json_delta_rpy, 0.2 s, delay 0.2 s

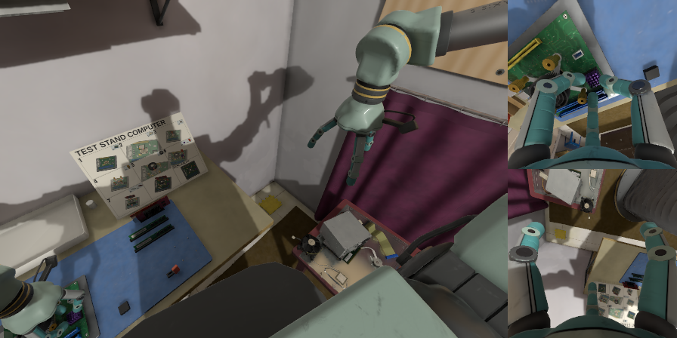R 340 -395 1145, 0 0 -100, 0 100 0, 142, tips 0 -82 147, 71 41 147, -71 41 147. L 384 348 859, 0 0 -100, 26 -97 0, 26, tips 0 20 145, 19 -10 146, -19 -10 145. Base. Camera 98 -35 1475, 63 -30 -71, -43 -90 0

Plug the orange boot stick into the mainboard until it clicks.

{"left": {"position": {"x": -0.2, "y": -0.4, "z": 5.0}, "grip": 0.23, "thumb": {"thumb_x": 0.0, "thumb_y": 1.2, "thumb_z": 1.0}, "index": {"index_x": 1.1, "index_y": -0.8, "index_z": 1.0}, "middle": {"middle_x": -1.1, "middle_y": -1.2, "middle_z": 0.2}}}
